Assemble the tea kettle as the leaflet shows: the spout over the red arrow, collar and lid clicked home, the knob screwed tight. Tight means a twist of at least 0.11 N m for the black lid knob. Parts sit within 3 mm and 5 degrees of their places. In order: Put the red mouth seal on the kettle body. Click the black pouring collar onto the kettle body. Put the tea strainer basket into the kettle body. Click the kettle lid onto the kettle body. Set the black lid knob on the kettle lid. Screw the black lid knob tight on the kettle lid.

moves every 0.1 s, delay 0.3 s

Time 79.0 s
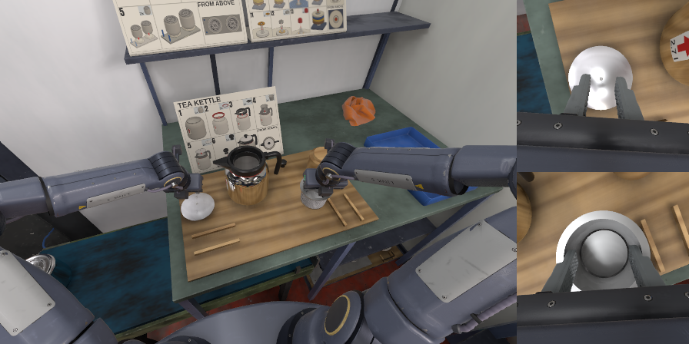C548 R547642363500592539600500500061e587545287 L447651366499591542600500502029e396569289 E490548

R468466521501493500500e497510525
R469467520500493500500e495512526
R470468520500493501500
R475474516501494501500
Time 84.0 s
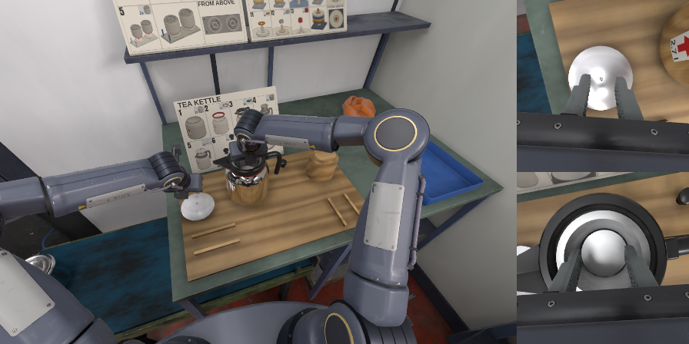C548 R493639387491592537597500524051e563565327 L447651366499591542600500502029e396569289 E490548

R510465509501493501500 L500530503
R521470519501491501500 L500529502
R531480527501489501500 L501523500
R535488532501489500500 L501516499
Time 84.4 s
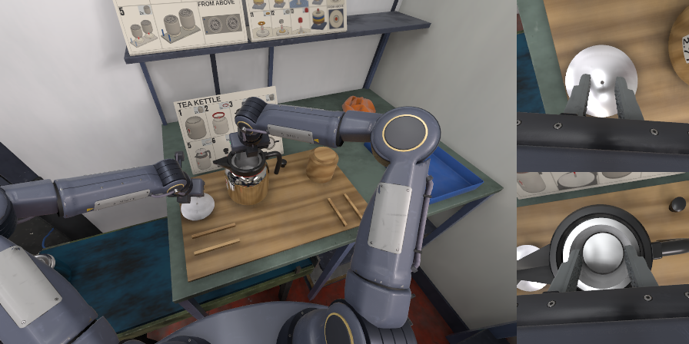C548 R494629389489592538596500527051e565562325 L447661367499591542600500502029e396573292 E490548

R535495531501491500500 L501510499500500500471e496510504
R533500529501492501500e515520510 L500505498500501500500e497507502
R529502526501492501500
R522502519501494500497
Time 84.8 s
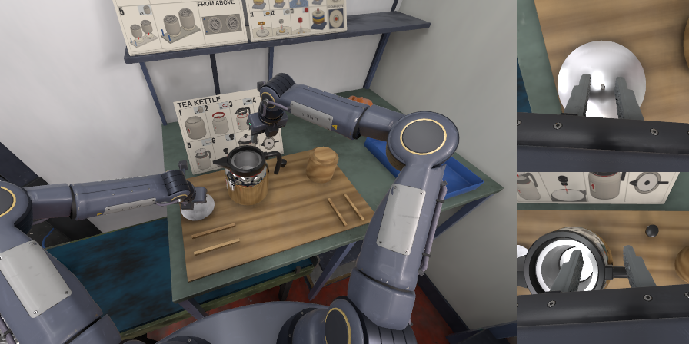C548 R507622401483591537591500542048e572564324 L447670368499591542600500502029e396578297 E490548

R513501511501497500500
R506500504
hold
hold
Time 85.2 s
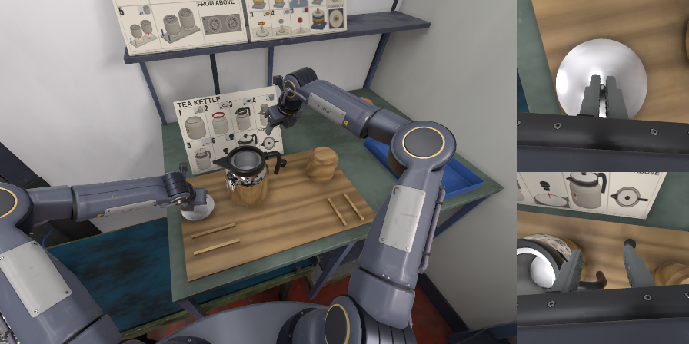C548 R518623411478591536586501551048e577571327 L447671367499591542600500501005e395580297 E490548

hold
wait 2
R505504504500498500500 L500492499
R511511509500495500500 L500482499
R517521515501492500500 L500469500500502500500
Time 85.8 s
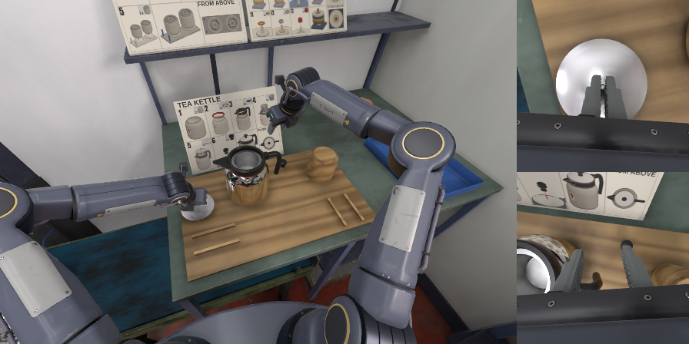C548 R519623412478591536586501551045e578572327 L447671367499591542600500501005e395580297 E490548

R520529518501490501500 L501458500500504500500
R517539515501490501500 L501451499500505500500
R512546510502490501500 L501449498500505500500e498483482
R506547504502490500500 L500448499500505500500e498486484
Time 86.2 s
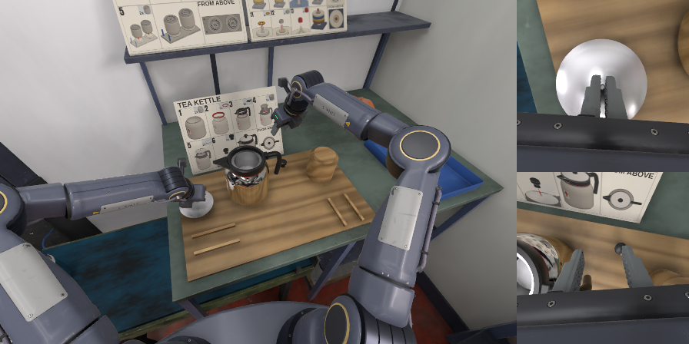C548 R523628416476591535582500557045e579577329 L447664367500591542600500500006e396576294 E490548

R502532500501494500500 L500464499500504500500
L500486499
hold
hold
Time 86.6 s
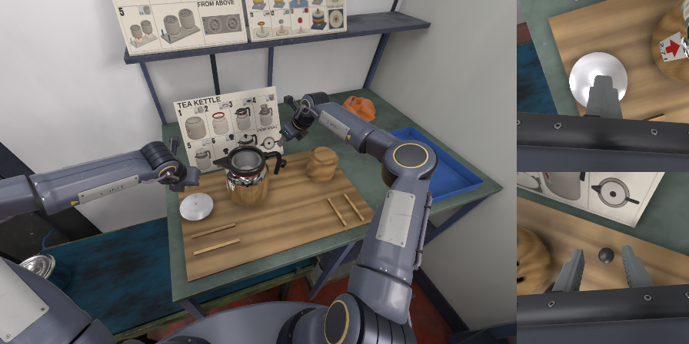C548 R528647421470590532573500569045e584589333 L447642367503591542600500493000e395567286 E490548

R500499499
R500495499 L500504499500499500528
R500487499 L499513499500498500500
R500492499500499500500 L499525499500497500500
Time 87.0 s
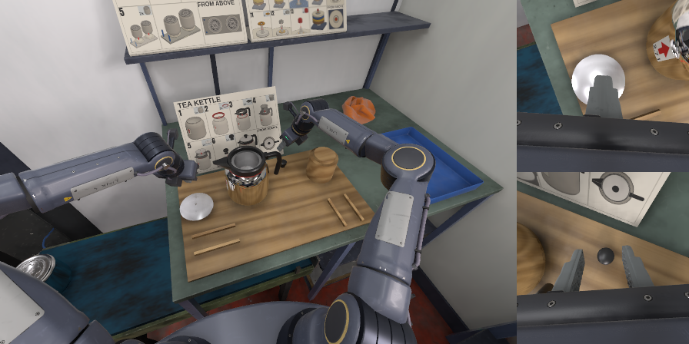C548 R528650421469590531572500570045e584591334 L447639367504591542600500491000e395566285 E490548

R499510499500497500500 L498537499500495500500
R499525499500496500500 L498543499500494500500
R500527499 L498543499501494500500
R501519498500499500500 L498538498501496500500e499519516
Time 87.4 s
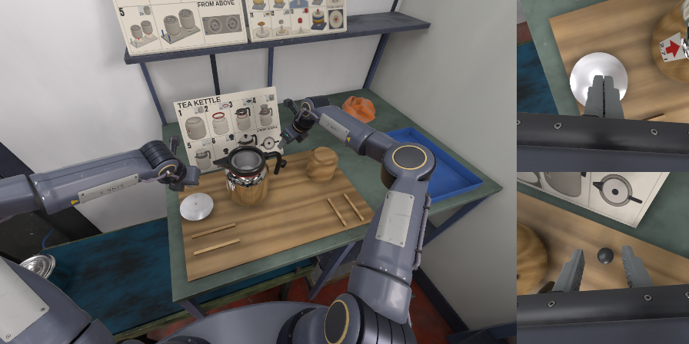C548 R528648421469590531571500571045e584590334 L446647368502591542600500495008e395568287 E490548

R500507498 L499531498500498500500e498519513
L500523499
L500516499500499500500
L500508499501500500472
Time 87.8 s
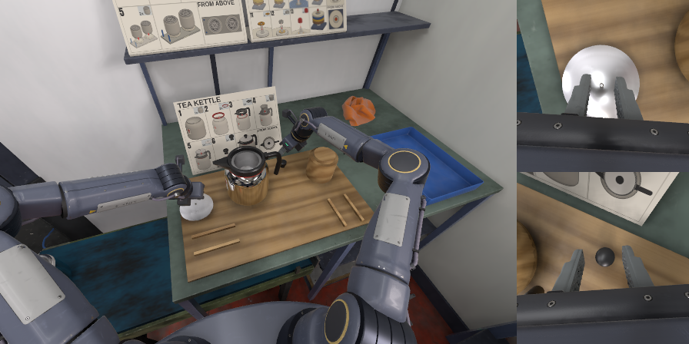C548 R528658421468590530568500573045e585595335 L446665367499591542600500502028e395575294 E490548

hold
L499500499500500500500
hold
L500499499
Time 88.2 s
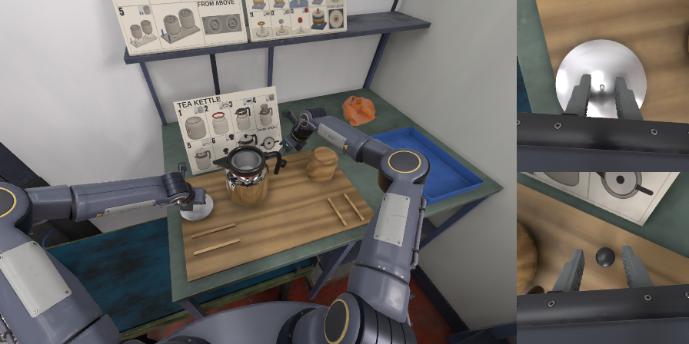C548 R528658421468590530568500573045e585595335 L446671367499590543600500502028e395579297 E490548

hold
hold
hold
hold
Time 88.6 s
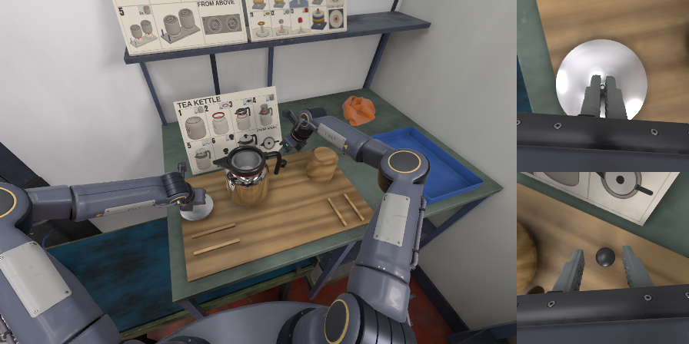C548 R528658421468590530568500573045e585595335 L446671367499591542600500503005e395579297 E490548

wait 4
L501491499
L501481499
L500467498500503500500
L500456498500505500500
L500449499500506500500e498482482
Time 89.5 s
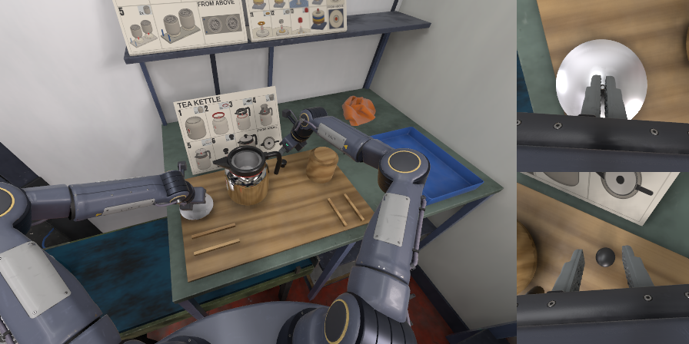C548 R528658421468590530568500573045e585595335 L446668367499591542600500503005e396578296 E490548

L501447499500506500500e498484482
L501447499500506500500e500485483
L501444500500506500500e502486485
L505446503500507500500
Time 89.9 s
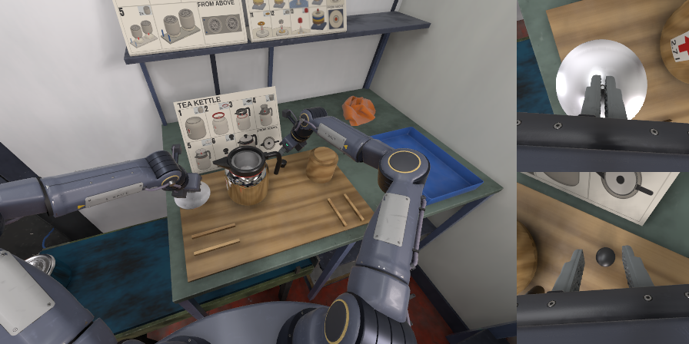C548 R528658421468590530568500573045e585595335 L446650367502591542600500495005e395570289 E490548

L511449508500507500500
L521454514500507500500
L529460520500508500500
L535472525501508500500
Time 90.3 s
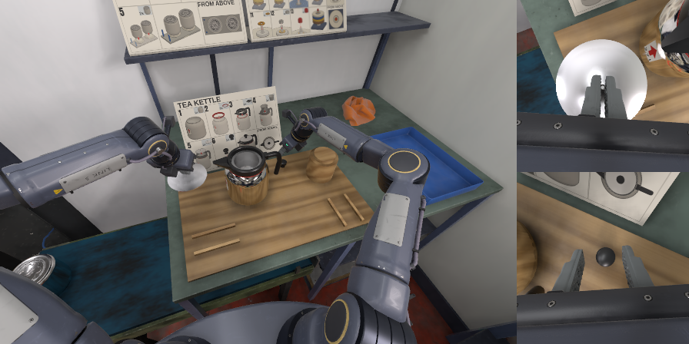C548 R528658421468590530568500573045e585595335 L448626368506591542599500485005e396564282 E490548

L537482527501507500500
L530490522501504500500
L522494515500503500500
L511497507
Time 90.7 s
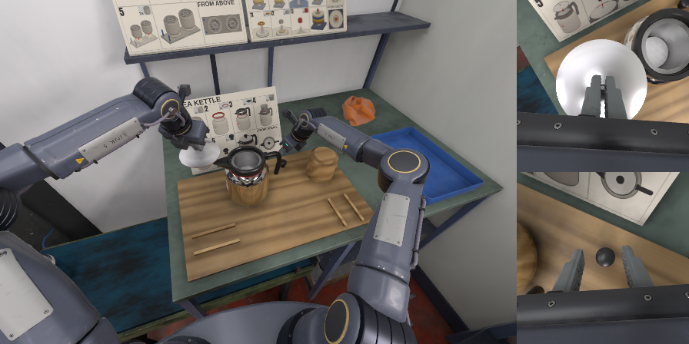C548 R528658421468590530568500573045e584595335 L461612378511591541597500474005e404564291 E490548

hold
L499500499501500500500
hold
hold
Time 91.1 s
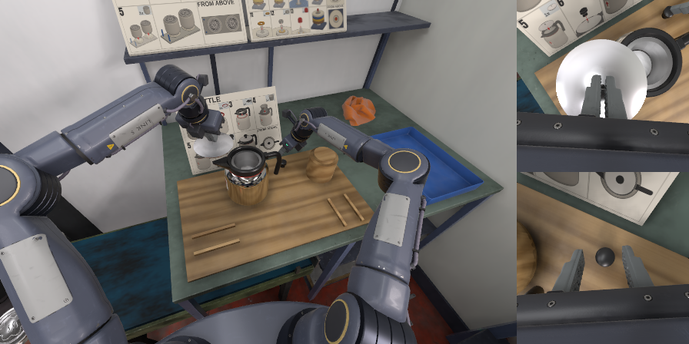C548 R528658421468590530568500573045e584595335 L469610384512591540595500470005e412566300 E490548

L510501500
L521504502
L534508504
L542512505
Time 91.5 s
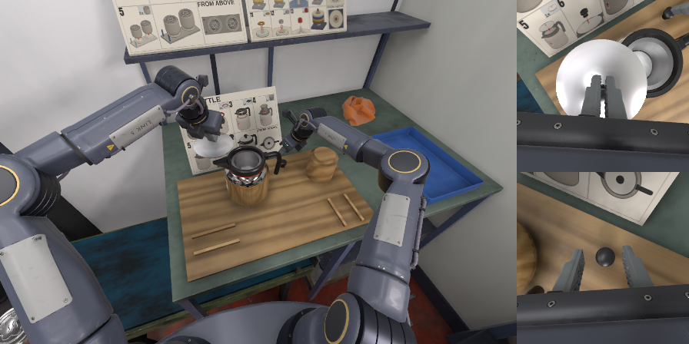C548 R528658421468590530568500573045e585595335 L469610384512591541596500470005e412566300 E490548

L543516505
L537517504
L522517502
L509515500
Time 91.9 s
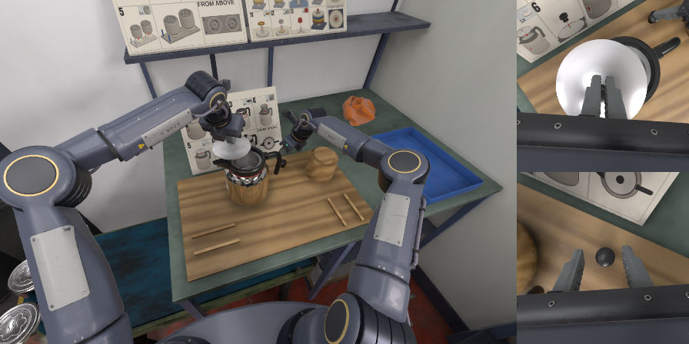C548 R528658421468590530568500573045e584595335 L484615386512591540595500470005e420568306 E490548

L501513499
L499512498
L499510499
L500509499e498508504
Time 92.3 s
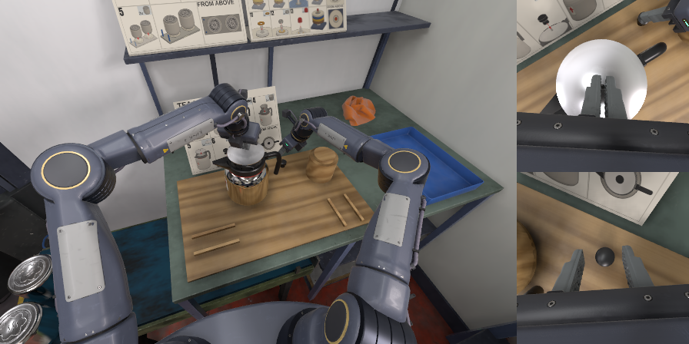C548 R528658421468590530568500573045e584595335 L493622388512591541596501470005e427571311 E490548

hold
L499502498
hold
hold
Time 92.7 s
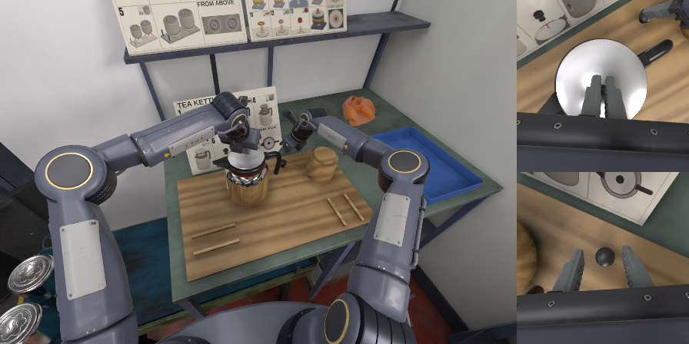C548 R528658421468590530568500573045e584595335 L493627388512591541596500470005e426573312 E490548

L500502499
L500505499
L500507499
L499509499
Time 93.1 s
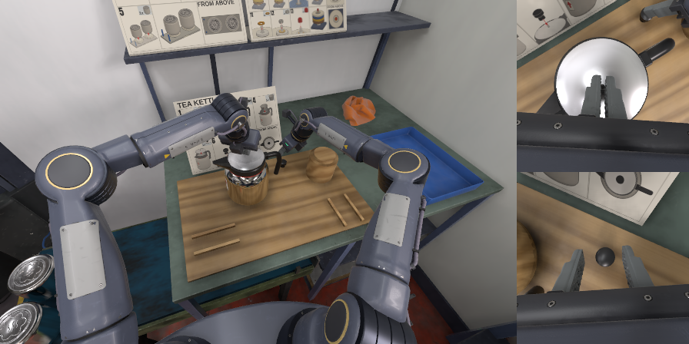C548 R528658421468590530568500573045e584595335 L493627388512591540596500470005e426573312 E490548

L499510499
L500509499
hold
hold
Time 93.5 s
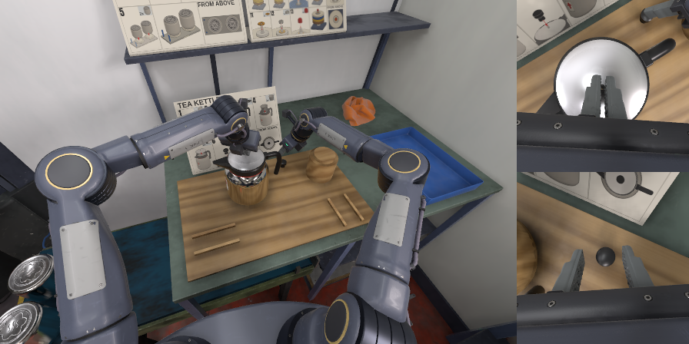C548 R528658421468590530568500573045e584595335 L493628388513590542595500470005e426574313 E490548

L500506499
L500502499
R500499499 L500499499
L500496499
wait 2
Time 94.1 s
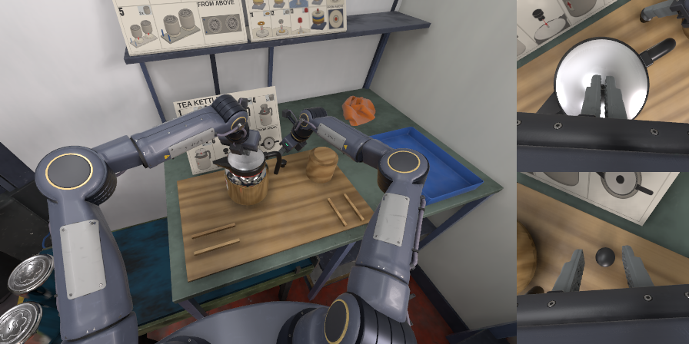C548 R528658421468590530568500573045e584595335 L493628388512590541596500470005e426574313 E490548

hold
hold
L499497498
L499498498501500500520
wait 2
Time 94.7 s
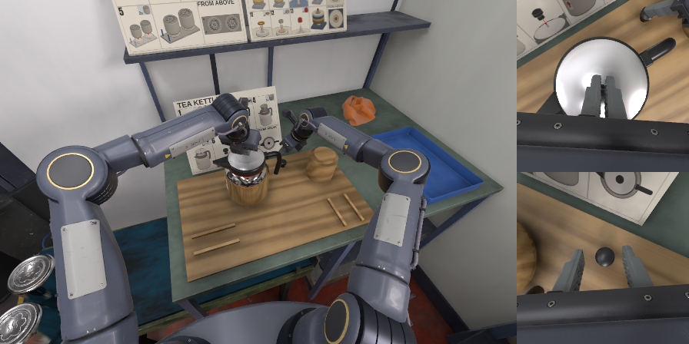C548 R528658421468590530568500573045e585595334 L493628388512591540595500470005e426574312 E490548

hold
hold
L499501499
R499500499 L499500499
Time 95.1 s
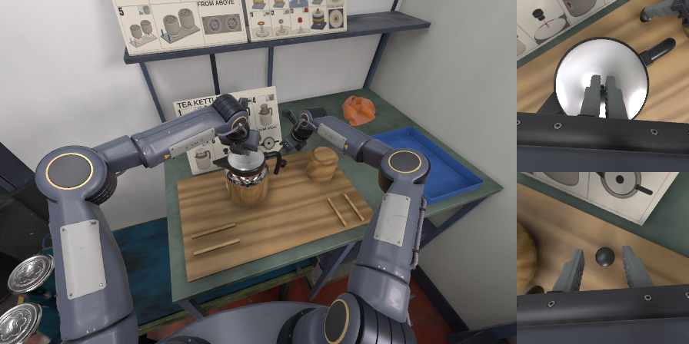C548 R528658421468590530568500573045e585595335 L493627388512590541595501470013e426573312 E490548

R500505499499501498500 L499493499
R501510498497503496500 L498484498
R501516498494504494500 L493478493500499500503
R502520498492505492500 L486476488500497499509
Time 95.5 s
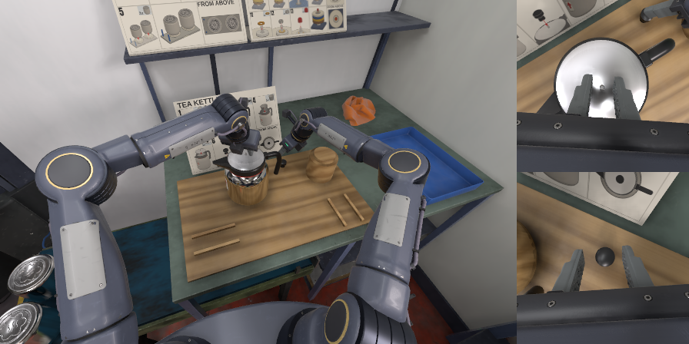C548 R528658421468590530568500573045e584595335 L493627388512590541595501470025e426573312 E490548

R501523498493505493500 L473480480499493499500
R500524498496503495500 L463487472499491500511
R500520498 L458493468499491500500
R500513498500500500477 L457497468499492500505
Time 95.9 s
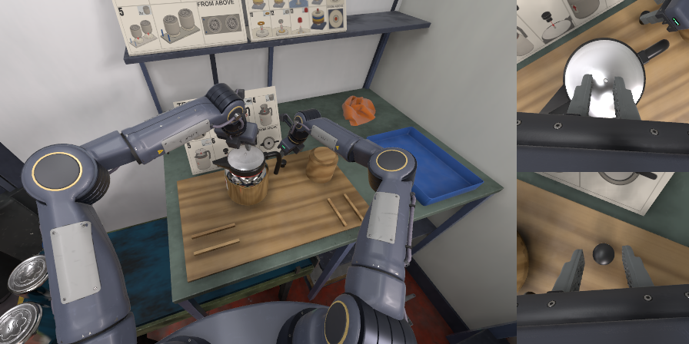C548 R529665421477594524572500569045e578597338 L490619386512590541596500472027e424569309 E490548

R500506499500501500500 L457499468499492500500
R500501499 L459500468499492500505e474488464
L459500468499492500500e477488462
L461500470499493500500e482488462
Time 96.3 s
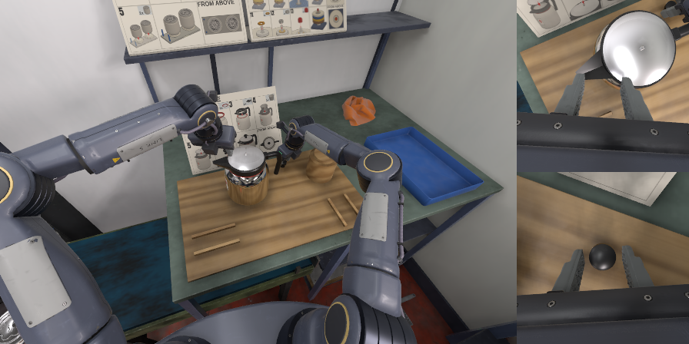C548 R529673420481596521574500567045e576601340 L473615373506591541599500485043e412561296 E490548

L467500475499494500500e487490466
L476500481499496500500e493493476
L487500489e497497488
L496499496500499501503
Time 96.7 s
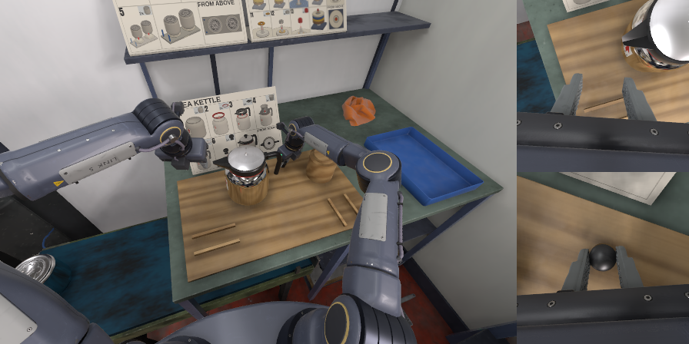C548 R529674421482596521575500566030e576602340 L456616360502591541600499496048e402555278 E490548

hold
L500499499500500500500
hold
L500499499500500500503
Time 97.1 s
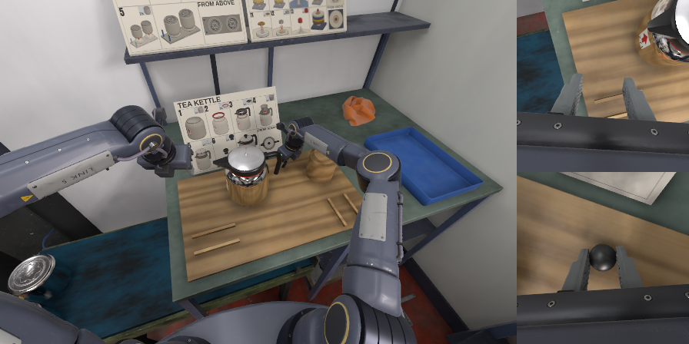C548 R529674421482596521575500566030e576602340 L449616356500591541600500500048e400553271 E490548

hold
hold
hold
R500492499
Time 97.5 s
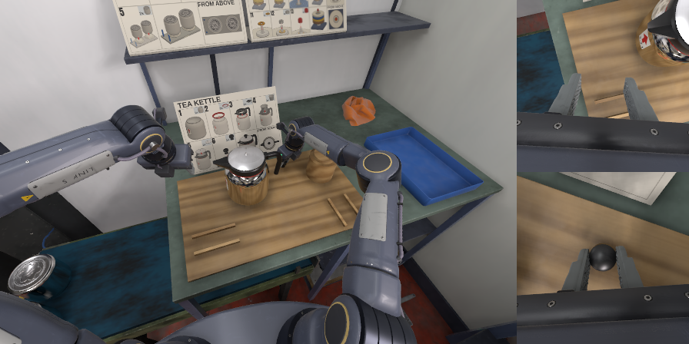C548 R529674421482596521575500566030e576602340 L449616356500591541600500500051e400553271 E490548

R500482499
R499467499500502500500
R500455498500504500500
R500448498500505500500
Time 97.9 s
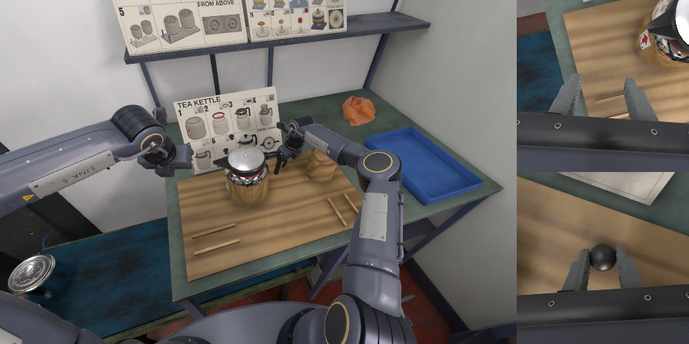C548 R529672421482596521575500566030e576601340 L449616356500591541600500500051e400553271 E490548

R499446498500505500500
R495447495500505500500
R490448490500506500500
R483452483500506500500
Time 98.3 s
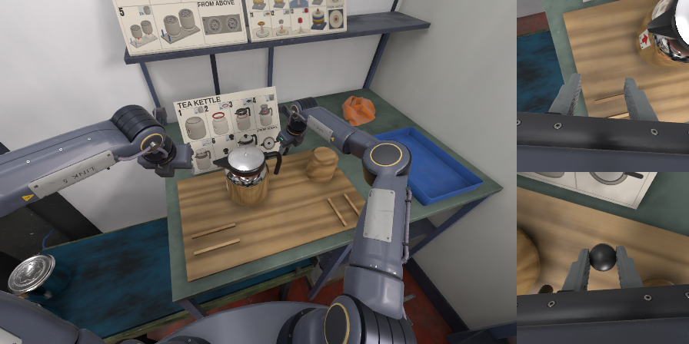C548 R529653421483596522579500562030e575592338 L449616356500591541600500500051e400553271 E490548

R476458477500506500500
R470467471500506500500
R465475467500506500500
R463481465499505500500
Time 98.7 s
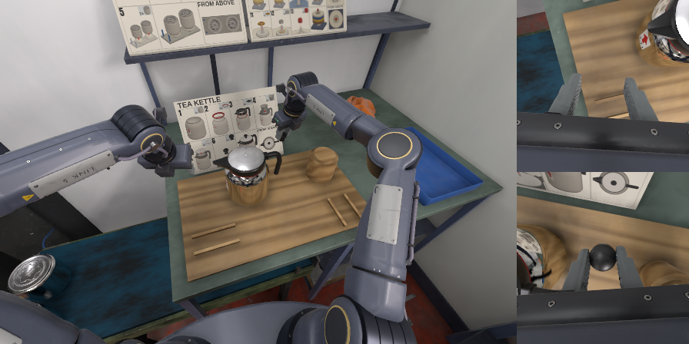C548 R524631416485596524584500555030e572581334 L449616356500591541600500500051e400553271 E490548

R462483464499505500500
R462485464500505500500
R464486466500504500500
R470488471500504500500
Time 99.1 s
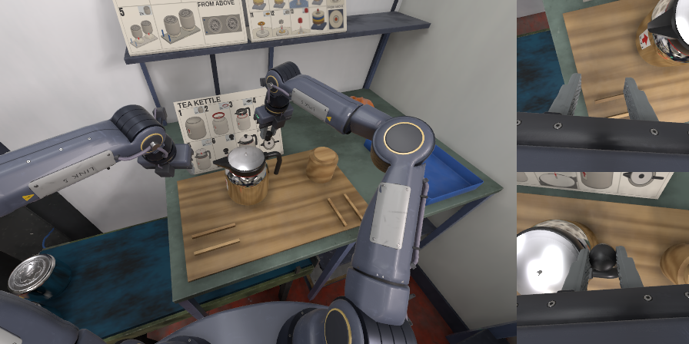C548 R508621402487596524588500547030e569570330 L449616356500591541600500500051e400553271 E490548

R479491479
R488495488500501501500
hold
hold
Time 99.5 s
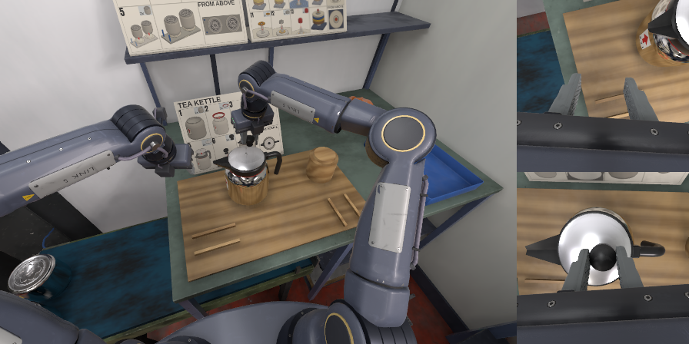C548 R494616389489596526591499541030e564564326 L449616356500591541600500500051e400553271 E490548

hold
R501504499
R501509499
R501511499
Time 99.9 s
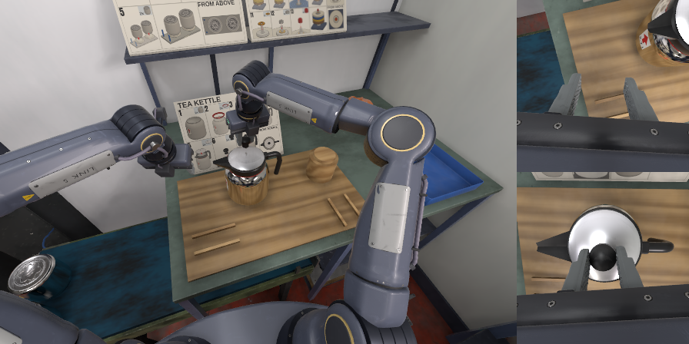C548 R492615387488596526591500541030e562563326 L449616356500591541600500500051e400553271 E490548

R501512499
R501512499
R501511499
R501510499
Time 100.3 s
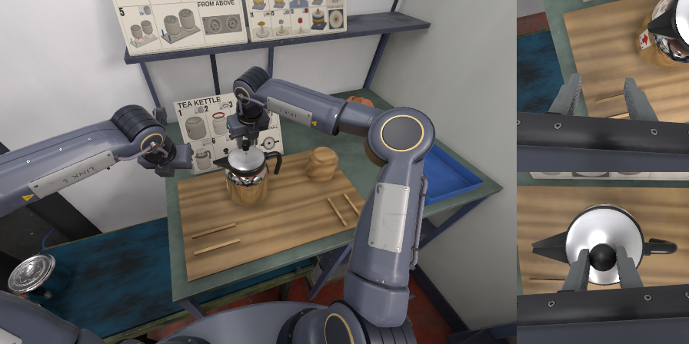C548 R492619387488596526591500541030e563563326 L449616356500591541600500500051e400553271 E490548

R501509499
R500505499
hold
hold
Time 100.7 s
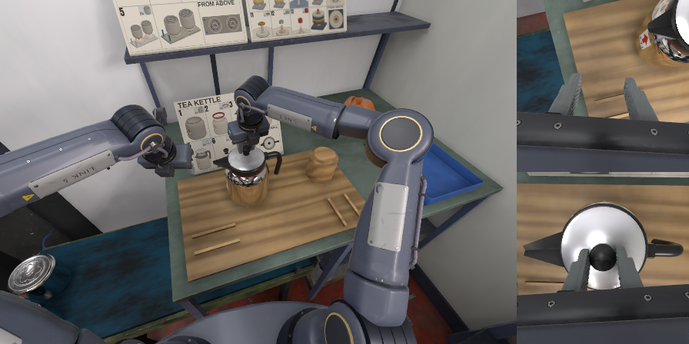C548 R493624387488596526591500541030e564565327 L449616356500591541600500500051e400553271 E490548

R501499499
hold
hold
hold
R501499499500500500516
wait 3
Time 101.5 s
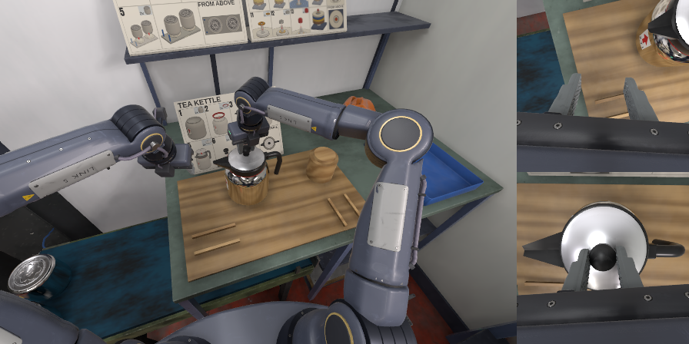C548 R493624387488596526591500541030e564565327 L449616356500591541600500500051e400553271 E490548

hold
hold
R500500499499500500500
R500501499497500499500
R500502498494500497500
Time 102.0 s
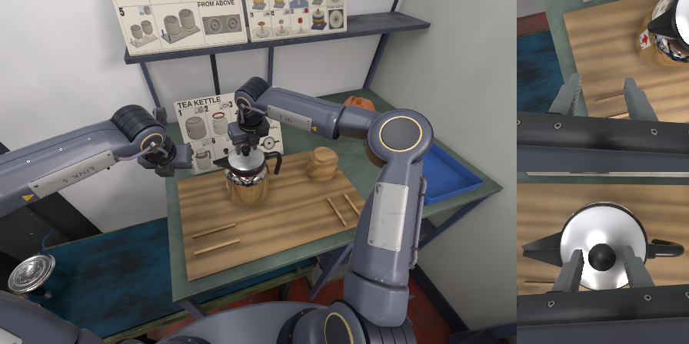C548 R493624387488596526591500541046e564565327 L449616356500591541600500500051e400553271 E490548

R500501498491500495500
R500499498489500495500
R500498498489500495500
R500498497490500495500
